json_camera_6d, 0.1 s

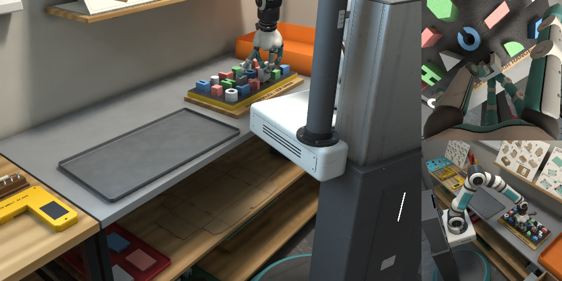R 200 -259 1567, 5 79 62, 75 37 -54, 9, tips 0 -13 147, 108 -35 134, 7 10 147, -8 10 147, -109 -35 133. Base. Camera 1410, -2 -88 -48
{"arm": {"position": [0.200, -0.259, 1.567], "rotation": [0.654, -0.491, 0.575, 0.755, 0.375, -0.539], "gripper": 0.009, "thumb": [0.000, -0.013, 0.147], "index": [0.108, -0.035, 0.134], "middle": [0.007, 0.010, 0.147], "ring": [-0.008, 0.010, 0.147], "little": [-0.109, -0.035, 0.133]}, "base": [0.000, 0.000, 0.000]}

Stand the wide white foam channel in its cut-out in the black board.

{"arm": {"position": [0.201, -0.253, 1.568], "rotation": [0.654, -0.492, 0.574, 0.755, 0.375, -0.538], "gripper": 0.000, "thumb": [0.000, -0.010, 0.145], "index": [0.107, -0.035, 0.134], "middle": [0.006, 0.008, 0.146], "ring": [-0.007, 0.008, 0.146], "little": [-0.109, -0.035, 0.133]}, "base": [0.000, 0.000, 0.000]}
